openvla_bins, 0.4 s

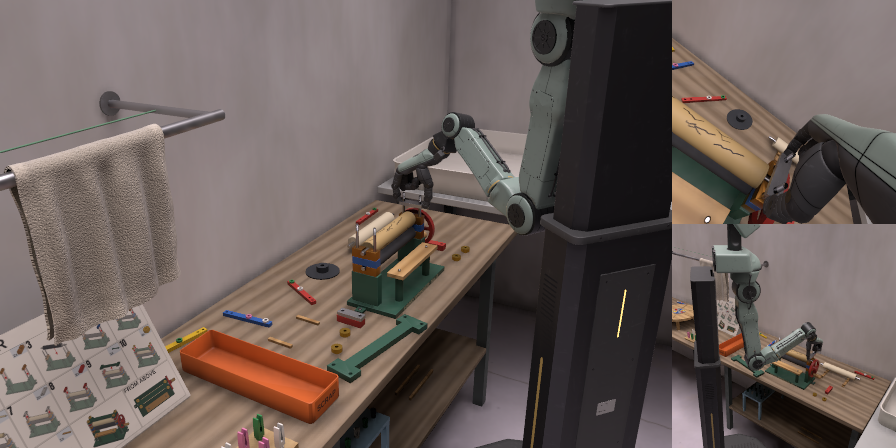R 222 -69 1824, 3 92 39, -85 -19 50, 43, tips 20 13 149, 19 99 150, 8 52 81, -13 49 72. Base. Camera 866, -3 -92 -39

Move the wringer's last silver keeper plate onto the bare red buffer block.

126 97 115 128 128 128 63 128 128 128 128 128 128 128 129 126 128 129 126 128 128 128
